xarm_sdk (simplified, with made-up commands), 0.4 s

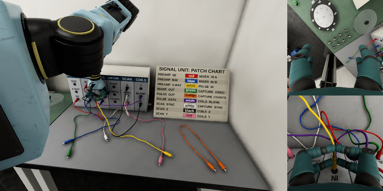R 479 -334 95, 1 -1 -100, 55 83 0, 0, tips 19 -5 108, 19 5 107, -19 9 107, -19 -12 106. L 547 106 361, 0 0 -100, 29 -96 0, 112, tips 19 66 131, 19 -66 131, -19 -66 131, -19 66 131. Base. Camera -256 -198 520, 76 -44 -48, -49 -87 3
right.set_servo_cartesian([479.1, -334.4, 94.7, -179.9, 1.0, 146.4])
right.set_gripper_position(0)
right.move_thumb(18.5, -4.8, 107.7)
right.move_index(18.6, 5.2, 107.4)
right.move_middle(-18.6, 9.4, 107.4)
right.move_ring(-18.6, -11.8, 105.8)
left.set_servo_cartesian([547.2, 106.4, 361.3, -180.0, 0.2, 17.0])
left.set_gripper_position(850)
left.move_thumb(18.6, 66.1, 131.0)
left.move_index(18.6, -66.1, 131.0)
left.move_middle(-18.6, -66.1, 131.0)
left.move_ring(-18.6, 66.1, 131.0)
base.move(0.0, 0.0, 0.0)

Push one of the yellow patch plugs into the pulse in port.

right.set_servo_cartesian([481.3, -335.4, 94.7, -179.9, 1.1, 146.4])
right.move_thumb(18.5, 4.8, 98.9)
right.move_index(18.6, -9.7, 94.2)
right.move_middle(-18.6, -5.6, 94.3)
right.move_ring(-18.6, 1.5, 96.0)
left.set_servo_cartesian([547.2, 106.3, 361.3, -180.0, 0.2, 17.0])
